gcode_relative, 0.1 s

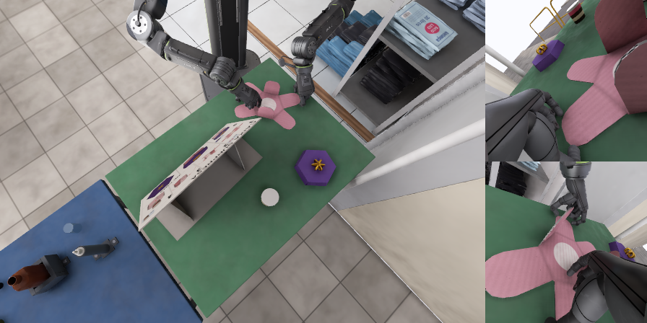R 536 -68 812, -1 -2 -100, 50 87 -2, 44, tips 13 0 101, 13 78 103, 5 36 62, -8 34 55, -18 33 50. L 559 135 798, 0 0 -100, -100 -1 0, 30, tips 13 -10 91, 13 -69 91, 5 -37 62, -8 -34 56, -18 -33 50. Base. Camera 1006 -240 1652, -27 10 -96, 26 96 2

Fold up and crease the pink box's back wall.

T1 G91 G1 X0.0 Y0.0 Z0.0 A0.0 B0.0 C0.0 S47.0
T2 G91 G1 X0.0 Y0.0 Z0.0 A0.0 B0.0 C0.0 S18.4
T2 M100 (thumb) 0.5 -6.9 -0.2
T2 M100 (index) -0.1 5.7 -0.2
